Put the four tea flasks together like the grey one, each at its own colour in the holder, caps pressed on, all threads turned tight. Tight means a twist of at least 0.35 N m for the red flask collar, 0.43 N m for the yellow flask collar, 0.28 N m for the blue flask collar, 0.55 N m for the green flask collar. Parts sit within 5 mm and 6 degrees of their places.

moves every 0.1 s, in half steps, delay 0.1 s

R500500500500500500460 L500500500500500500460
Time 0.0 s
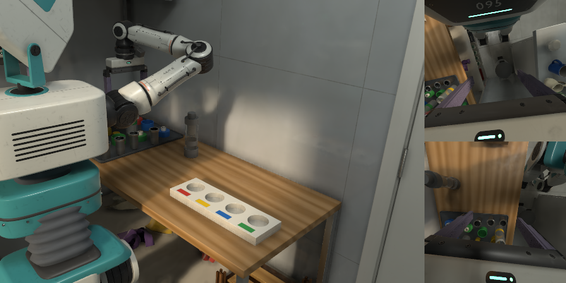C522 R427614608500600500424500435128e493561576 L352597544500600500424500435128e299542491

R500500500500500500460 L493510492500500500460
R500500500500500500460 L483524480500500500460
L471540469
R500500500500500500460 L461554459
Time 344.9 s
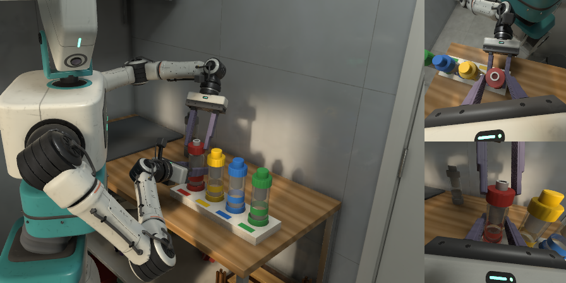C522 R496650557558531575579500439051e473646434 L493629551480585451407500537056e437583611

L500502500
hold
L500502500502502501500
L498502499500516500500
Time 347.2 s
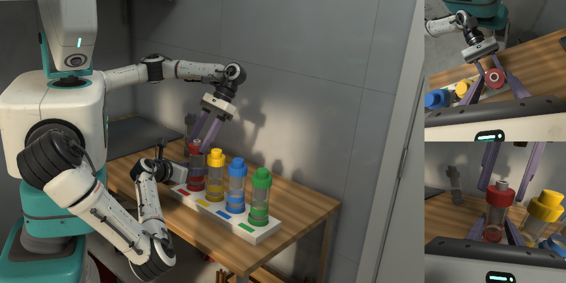C522 R497650556558531575579500439051e473645434 L492630552456585472445500584066e453577600

L502502501516500474500
L500502500519500469500
L502502501520500470500
L502504501520500470500
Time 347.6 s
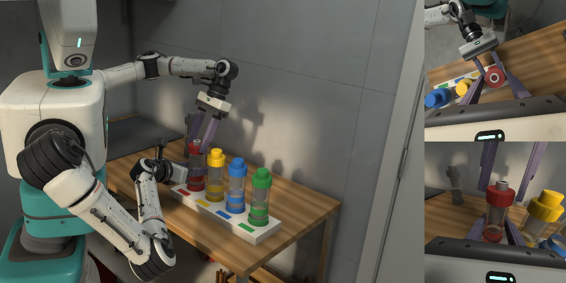C522 R497650557558531575579500439051e473645434 L492630552470593481445500584066e448575603

L502502501519500469500
L502502501519500469500e475482514
L504500502519492472500
L502500501513456484500
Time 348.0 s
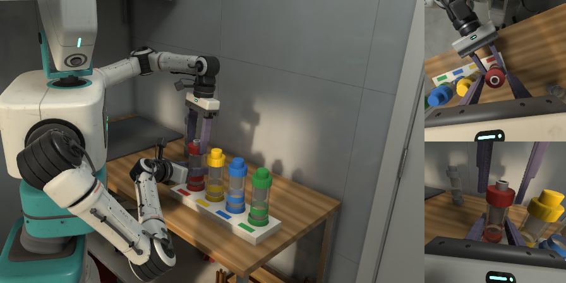C522 R497650557558531575579500439051e473645434 L493631552493600495445500584066e443572606

L500500500505418496500
L500502500500402500500
L500500500500398500500e498490499
L500500500500396500500
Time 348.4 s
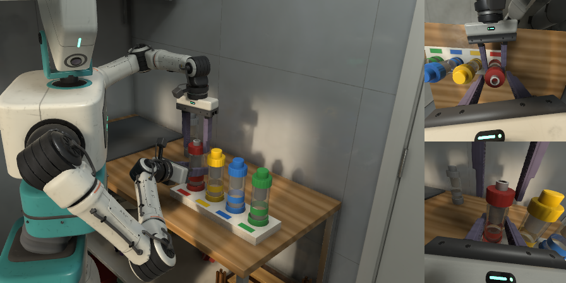C522 R497650557558531575579500439051e473646434 L493631552500600501411500547066e442570607

L500500500500396500500
L500500500498396499500e496488500
L500500500498398499500
L500500500500398500500
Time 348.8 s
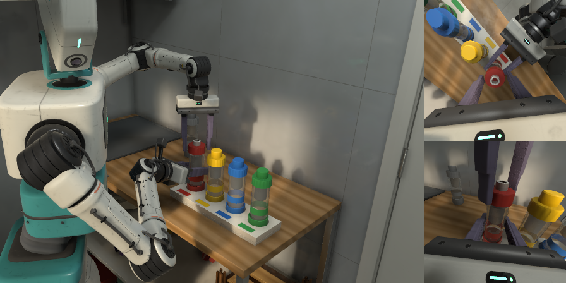C522 R497650557558531575579500439051e473646434 L493631552500600501404500470066e442567606

L500500500500396500500
L500500500500396500500
L499500502500398500500e496486498
L500500500500398500500
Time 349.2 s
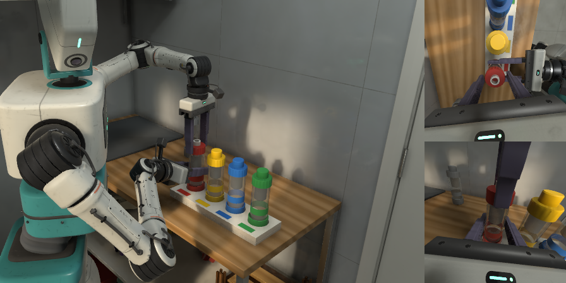C522 R497650557558531575579500439051e473646434 L493631552500600500453500412066e441566606

L501500498500396500500
L500500500500396500500
L500500500500398500500
L500500500500398500500e496486498
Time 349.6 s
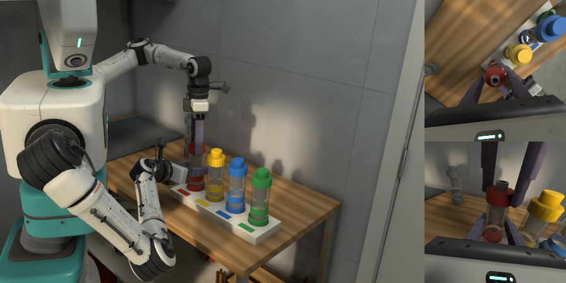C522 R497650557558531575579500439051e473646434 L493631552499600500528500404066e441564606

L500500500500396500500
L500500500500396500500
L498500499500398500500
L500500500500398500500
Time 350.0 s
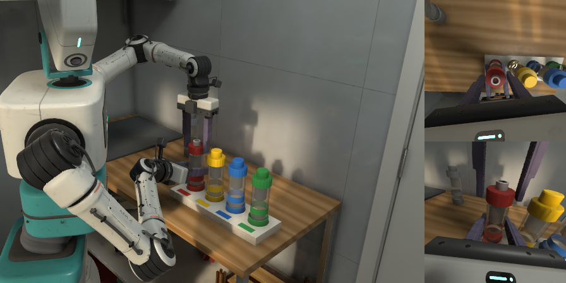C522 R497650557558531575579500439051e473645434 L493631552500600499587500451066e440562606

L500500500500400500478e495484497
L500498500500422500500
L500498500500450500500
L498500499500474500500
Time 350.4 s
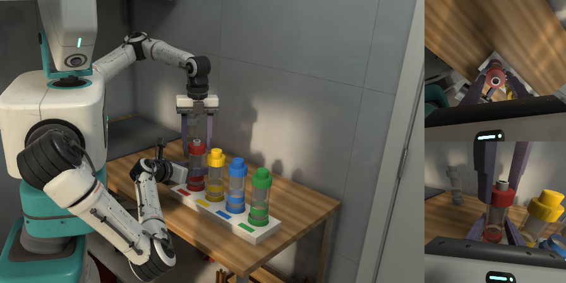C522 R496650557558531576579500439051e473646434 L493631552501600499598500519056e439559605

hold
hold
L500500500
hold
hold
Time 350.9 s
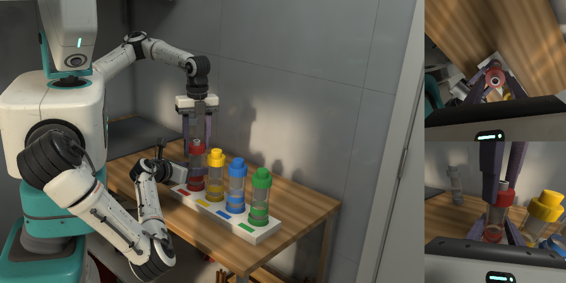C522 R497650557558531575579500439051e473646434 L493631552501600499595500530056e439559605

L500500500502544501500
L498500499502586501500
L497502501500602500500
L499500502500602500500e502508501
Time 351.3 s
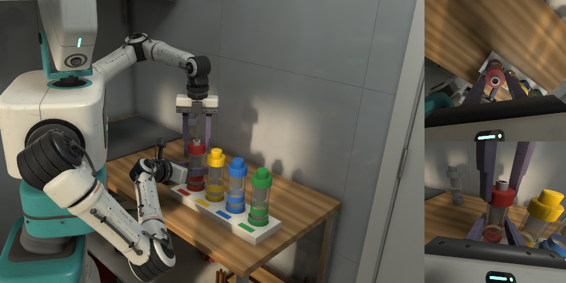C522 R497650556558531575579500439051e473646434 L493631552500600500599499490056e440560605

L499500502499604502500
L500500500502604501500
L498500499500602500500
L498500499500602500500e502506501
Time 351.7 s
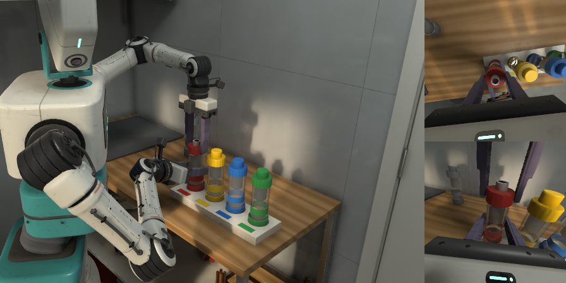C522 R497650557558531575579500439051e473646434 L493631552500600500563500423056e440563606

L497500501500604500500
L500500500500604500500
L500502500502604501500
L500500500502604501500
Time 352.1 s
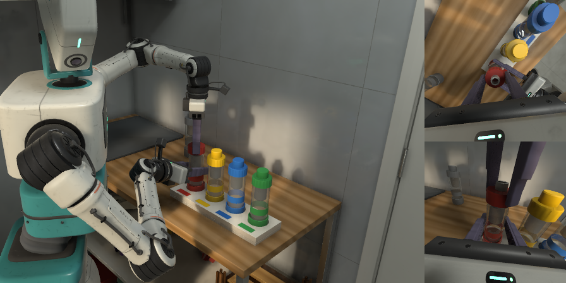C522 R496650557558531575579500439051e473646434 L493631552500600500491500400056e441565606

L497500501500602500500e503506499
L499500502499602502500
L499500502499604502500
L500500500500604500500e499504502
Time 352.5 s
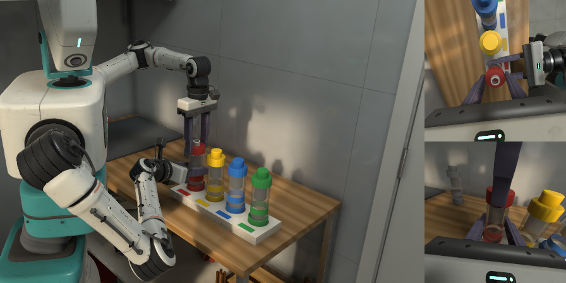C522 R496650557558531575579500439051e473646434 L493631552500600500424500435056e441567606

L498500499500602500500
L498500499500602500500
L500500500500604500500
L499500502501604503500
